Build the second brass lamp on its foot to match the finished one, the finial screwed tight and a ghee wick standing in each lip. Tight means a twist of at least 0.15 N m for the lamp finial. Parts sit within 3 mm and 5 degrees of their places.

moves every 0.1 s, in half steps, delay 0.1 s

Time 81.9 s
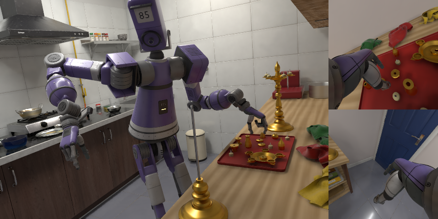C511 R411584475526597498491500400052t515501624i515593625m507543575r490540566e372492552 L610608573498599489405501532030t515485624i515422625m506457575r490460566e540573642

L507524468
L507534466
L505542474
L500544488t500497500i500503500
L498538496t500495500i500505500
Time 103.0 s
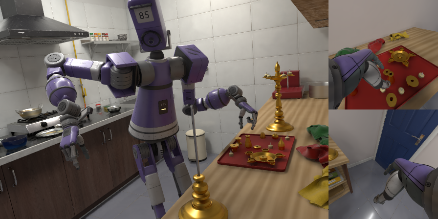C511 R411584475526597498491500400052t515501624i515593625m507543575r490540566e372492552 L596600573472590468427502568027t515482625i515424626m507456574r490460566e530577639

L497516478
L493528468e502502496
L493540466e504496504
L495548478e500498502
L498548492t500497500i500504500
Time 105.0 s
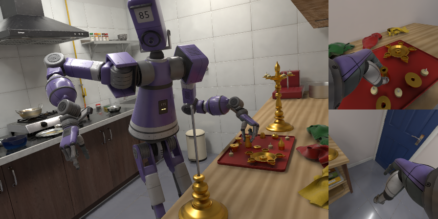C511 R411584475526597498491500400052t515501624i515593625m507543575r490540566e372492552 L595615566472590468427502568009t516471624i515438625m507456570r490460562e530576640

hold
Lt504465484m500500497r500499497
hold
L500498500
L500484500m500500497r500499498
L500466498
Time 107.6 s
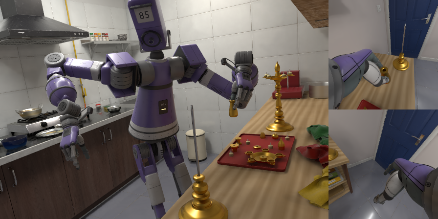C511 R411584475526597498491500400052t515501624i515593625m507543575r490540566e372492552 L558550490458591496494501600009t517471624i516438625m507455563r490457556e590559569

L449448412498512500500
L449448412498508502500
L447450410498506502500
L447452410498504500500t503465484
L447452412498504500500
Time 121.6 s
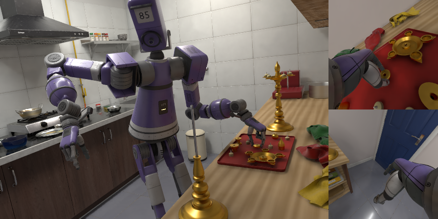C511 R411584475526597498491500400052t515501624i515593625m507543575r490540566e372492552 L604619558494599491423501564017t514477624i515434625m506456564r490458556e535582630

L487418460500514500500
L480430435500528500500
L475438417500534500500
L471440409500534500500
L467446409500530502500
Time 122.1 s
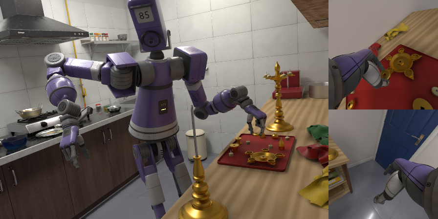C511 R411584475526597498491500400052t515501624i515593625m507543575r490540566e372492552 L599599543493599493437501578017t514477624i515434625m506456563r490458556e554582622

L463448405500528502500
L457454403500528500500e557500412
L455458403500528500500
L453464405498526500500
L451466404498522502500
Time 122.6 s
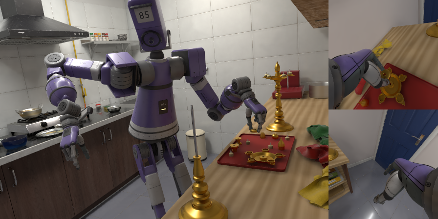C511 R411584475526597498491500400052t515501624i515593625m507543575r490540566e372492552 L588586518491600495459501591017t514477624i515434625m506456563r490458556e569581599

L449466402498522502500
L451466404500522500500
L451464406500522500500
L447460404498524500500
L445458408498524500500
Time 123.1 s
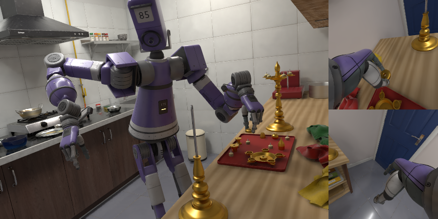C511 R411584475526597498491500400052t515501624i515593625m507543575r490540566e372492552 L576578496490599497476500597017t514477624i515434625m506456563r490458556e573578578

L445454410498522500500
L443450412498522502500
L441446416498520502500
L440444422498514500500e508438424
L438440422498508500500e524422431
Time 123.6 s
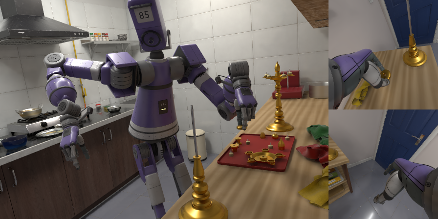C511 R411584475526597498491500400052t515501624i515593625m507543575r490540566e372492552 L559565471489599499498501600017t514477624i515434625m506456563r490458556e571564548

L440438426500506500500e524410437
L438436430500506502500e514406438
L438432434498506502500e506400442
L438432436498506500500e488408442
L438428438498506500500e466420441
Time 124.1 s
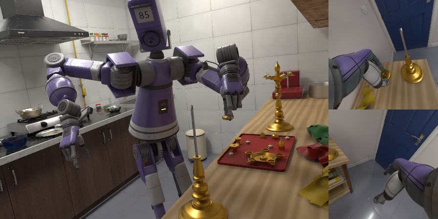C511 R411584475526597498491500400052t515501624i515593625m507543575r490540566e372492552 L543548452490599500504500600017t514477624i515434625m506456563r490458556e573539532

L436428440498506502500e448426442
L438430442498506502500e442426448
L442434446498506500500e451416460
L457454461e469428475
L473466475e482446489
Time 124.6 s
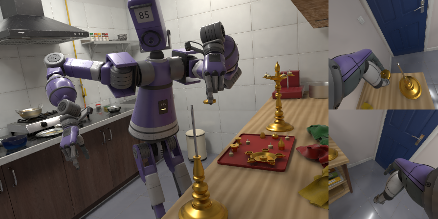C511 R411584475526597498491500400052t515501624i515593625m507543575r490540566e372492552 L528532438490599501509500600017t514477624i515434625m506456563r490458556e562523521

L486482486498500502500e494468496
Le500482500
L500500498
hold
L500502500
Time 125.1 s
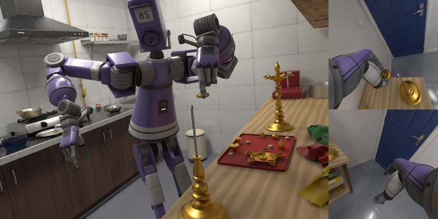C511 R411584475526597498491500400052t515501624i515593625m507543575r490540566e372492552 L524527435489599500510501600017t514477624i515434625m506456563r490458556e559514519

hold
hold
L486502502e502494500
L470506503e500488498
L458510505e498486498
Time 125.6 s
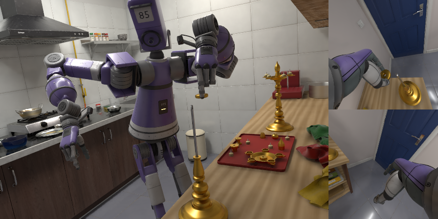C511 R411584475526597498491500400052t515501624i515593625m507543575r490540566e372492552 L521528435489599500510501600017t514477624i515434625m506456563r490458556e560513519

L458512505e496488498
L472518503e500494500
L490522502e506502502
L500522500e510504504
L500520500e508502502
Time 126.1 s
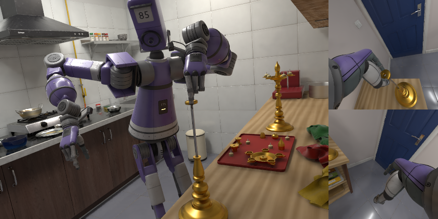C511 R411584475526597498491500400052t515501624i515593625m507543575r490540566e372492552 L515533436489599500510501600017t514477624i515434625m506456563r490458556e560512520

L500510500
hold
hold
L500514500e506498502
L502530500e512502506
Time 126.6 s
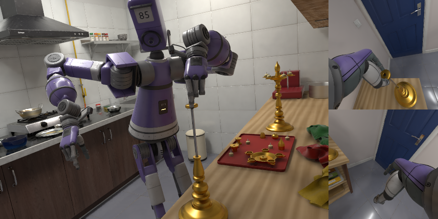C511 R411584475526597498491500400052t515501624i515593625m507543575r490540566e372492552 L515535436489599500510501600017t514477624i515434625m506456563r490458556e561512520

L502552500500500506500e518522509
L502570500502502512500e518544509
L504590500503500518500e520564513
L504594500501500518500e516568514
L502592500500500512500e510562514
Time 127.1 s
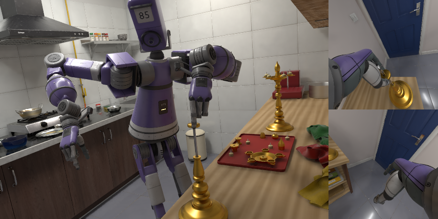C511 R411584475526597498491500400052t515501624i515593625m507543575r490540566e372492552 L516554436479598501510501600017t514477624i515434625m506456563r490458556e566523523

L500588500e502552512
L500570500e500536508
L500552500
L500536500
L500526500t503471491i505526490m500499500r500499500
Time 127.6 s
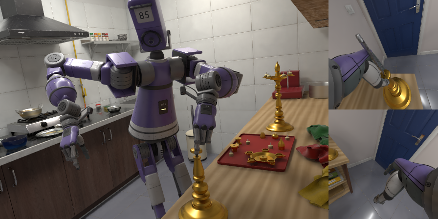C511 R411584475526597498491500400052t515501624i515593625m507543575r490540566e372492552 L515571436477597501510501600017t514477624i515434625m506456563r490458556e566532525

L500516500t501490498i502509498
Lt500501500i499500500m500501500r500501500
Lt500501500i498499500m500501500r500501500
Lt500502500i498499500
Lt500502500i500498500
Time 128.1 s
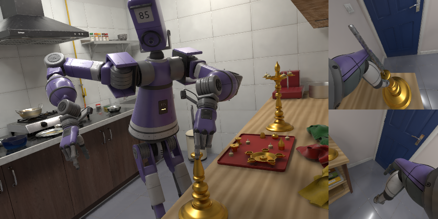C511 R411584475526597498491500400052t515501624i515593625m507543575r490540566e372492552 L515573435477597501510501600021t514480624i515431626m506456563r490458556e565534525

Lt501504500i500495500m500500502r500500502
Lt501506500i500490500m500500506r500501505
Lt501504500i500493500m500500508r500501506
Lt500501500m500501507r500501506
Lt500499500m500500505r500501505
Lm500500503
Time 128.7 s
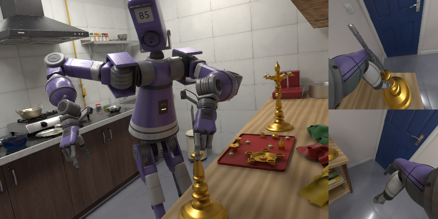C511 R411584475526597498491500400052t515501624i515593625m507543575r490540566e372492552 L515573436477597501510501600030t515485624i515423626m506457571r490459563e565534525

Lm500499502r500500502
hold
hold
Le496510502
Le486530504
L498500500e476544503
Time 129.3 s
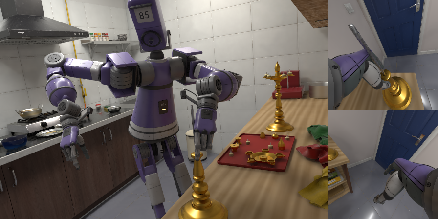C511 R411584475526597498491500400052t515501624i515593625m507543575r490540566e372492552 L516573435477597501510501600029t515484624i515423626m506456574r490460566e565535525

Le470548503
Le466546503
Le462542505
L500500500500500500500e458538503
Le460532503
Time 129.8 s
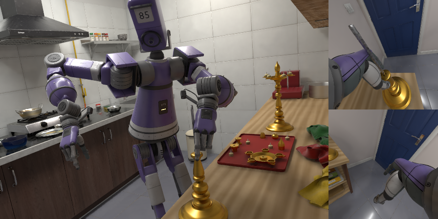C511 R411584475526597498491500400052t515501624i515593625m507543575r490540566e372492553 L516573435477597501510501600029t515484624i515423626m506456574r490460566e555548526

hold
hold
hold
L516494498
L536486499e532480501
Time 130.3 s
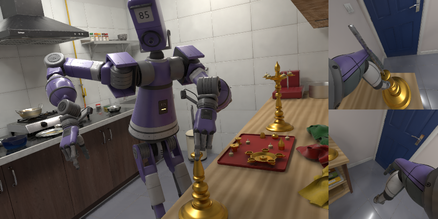C511 R411584475526597498491500400052t515501624i515593625m507543575r490540566e372492552 L516573436477597501510501600029t515484624i515423626m506456574r490460566e553550526

L560472506e560466506
L571458520e570470516
L556442556500502504500
L529432589502506506500
L513426608502506504500
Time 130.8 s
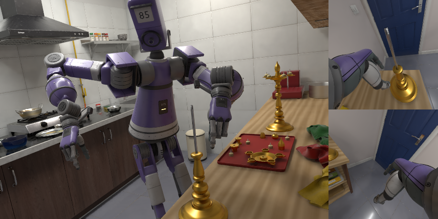C511 R411584475526597498491500400052t515501624i515593625m507543575r490540566e372492552 L529564441476597501510502599029t515484624i515423626m506456574r490460566e566546530

L507426612502506504500
L507426612502506506500
L507428612504506506500
L507428612504506506500
L509426614502506506500e545478531
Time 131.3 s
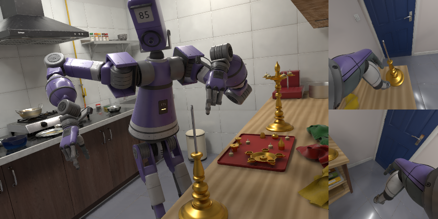C511 R411584475526597498491500400052t515501624i515593625m507543575r490540566e372492552 L532543472472596502515502599029t515484624i515423626m506456574r490460566e582547543

L514426616502506506500e561458544
L523434613504508506500e572444562
L549450610504508506500e569456584
L573472602504510506500
L596502581504510508500
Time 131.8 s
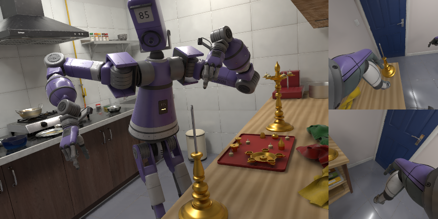C511 R411584475526597498491500400052t515501624i515593625m507543575r490540566e372492552 L540528502468594504521503598029t515484624i515423626m506456574r490460566e599538562

L610524561502510508500
L616544552502510506500
L608556551504508504500e503530608
L596570561504500504500e492530618
L582576573502490502500e484528632
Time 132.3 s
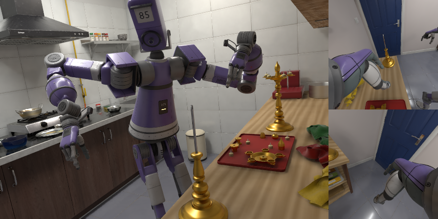C511 R411584475526597498491500400052t515501624i515593625m507543575r490540566e372492553 L567537518463592508528503596029t515484624i515423626m506456574r490460566e602546592

L556574576502480500500e472526629
L534566571502474498500e459532613
L524566571502470496500e439550598
L522578581502466496500e409574591
L519586595502464498500e381584586
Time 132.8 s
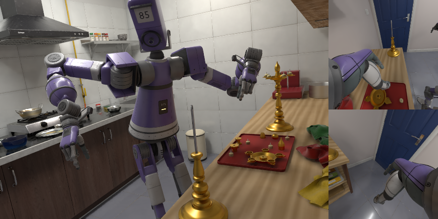C511 R411584475526597498491500400052t515501624i515593625m507543575r490540566e372492552 L579553535462592501510502599029t515484624i515423626m506456574r490460566e593554617

L519590601502464498500
L519592601502464498500
L519594603504462498500
L517592601504464498500
L517596603502464498500
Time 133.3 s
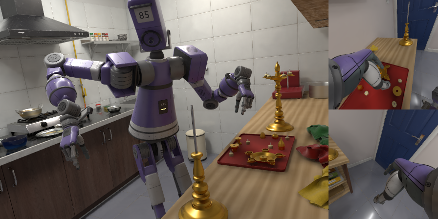C511 R411584475526597498491500400052t515501624i515593625m507543575r490540566e372492552 L585579562465593489474502596029t515484624i515423626m506456574r490460566e550572640

L517592599502464498500
L515584591502466498500e392508505
L512570574502472498500
L508552552502480498500
L505530532502488498500
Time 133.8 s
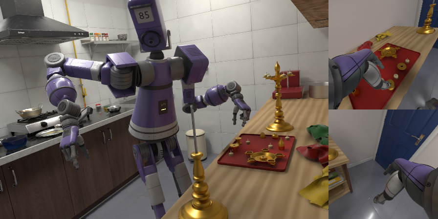C511 R411584475526597498491500400052t515501624i515593625m507543575r490540566e372492552 L589598584471594480449502586029t515484624i515423626m506456574r490460566e528574642

L504516516
L502506506
hold
hold
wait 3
L496508492
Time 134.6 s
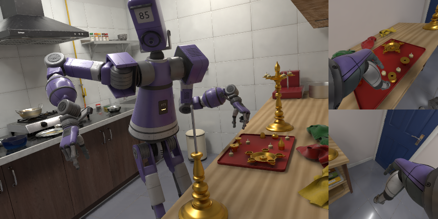C511 R411584475526597498491500400052t515501624i515593625m507543575r490540566e372492552 L590603588473594480445502583029t515484624i515423626m506456574r490460566e524574642

L491516482e494496502
L487526472e492490510
L485534470e494488514
L489542478e496488514
L494542490t500497500i500503500e500486516
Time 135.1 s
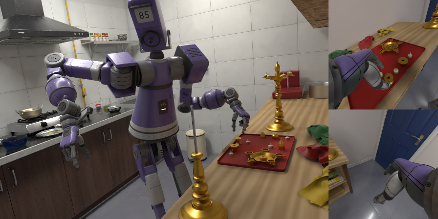C511 R411584475526597498491500400052t515501624i515593625m507543575r490540566e372492552 L587608583472594480445502583029t515484624i515423626m506456574r490460566e523572643

L500538498t500495500i500506500e504488512
L500532500e504490510
L500518500t500495500i500506500
Lt500496500i500506500
Lt500496500i500506500
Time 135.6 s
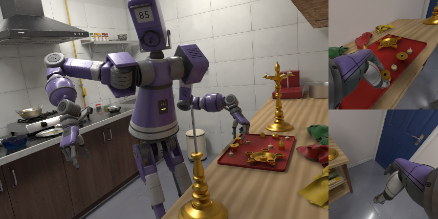C511 R411584475526597498491500400052t515501624i515593625m507543575r490540566e372492552 L587617582472594480445502583021t515478624i515429626m506456574r490460566e523570646

Lt500496500i500506500
Lt500495500i500501500
Lt501488497i502514496m500500499r500500499
Lt503475492i505527490m500500497r500500497
Lt504465486i507537483
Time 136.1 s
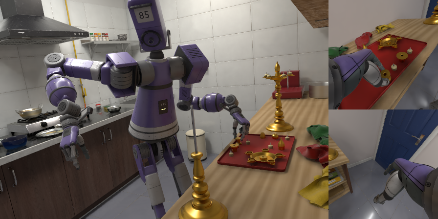C511 R411584475526597498491500400052t515501624i515593625m507543575r490540566e372492552 L587617582473594480445502583015t515475625i515433626m506456573r490460565e523570646

Lt504465486i506535484m500500497r500500497
Lt504465486i504536483m500500497r500500497
Lm500500497
Lm500500497r500500497
hold
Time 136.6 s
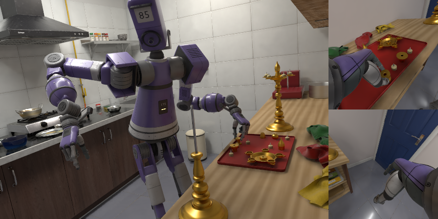C511 R411584475526597498491500400052t515501624i515593625m507543575r490540566e372492552 L587617582473594480445502583014t515474624i515434625m507456568r490460560e523570646

Lt504465485i506535483m500500497r500499497
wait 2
L500484500m500499497r500499499e507484518
L500464500e519470531
L500438496e519468533
L498418486r499499499
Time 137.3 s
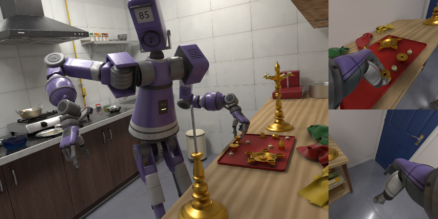C511 R411584475526597498491500400052t515501624i515593625m507543575r490540566e372492552 L587612582473594480445502583014t515474624i516434625m507455563r490458557e526565651

L495422460500512500500
L492432434500526500500
L493442414500534502500
L491446404500536502500
L487446400498536500500
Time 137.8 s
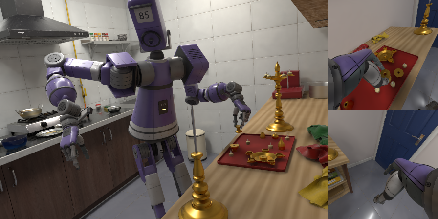C511 R411584475526597498491500400052t515501624i515593625m507543575r490540566e372492552 L585595569470594484458501591014t515474624i516434625m507455563r489457556e541564651

L483448401498534500500
L479450401500528500500
L475454401500520500500
L471456401e592488427
L467458399e581490418
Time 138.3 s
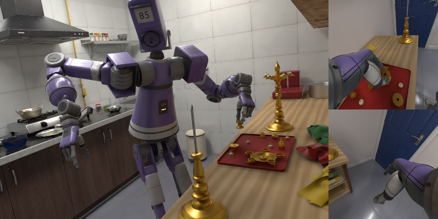C511 R411584475526597498491500400052t515501624i515593625m507543575r490540566e372492552 L579581541467594494485501599014t515474624i516434625m507455563r489457556e578561633

L463460401498496502500e571490410
L459460401e559496398
L457460401498496500500e544510383
L457458401496496500500e526518373
L457458401498496500500e512520364
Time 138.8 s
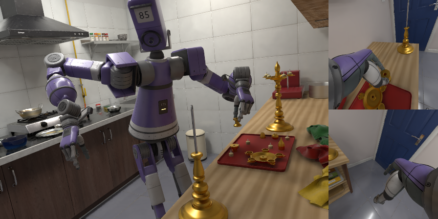C511 R411584475526597498491500400052t515501624i515593625m507543575r490540566e372492552 L569570516467594494483501599014t515474624i516434625m507455563r489457556e592561605

L455454401498496500500t505465486
L453452405
L453452409498500500500
L455450411498506500500
L453446409498512500500
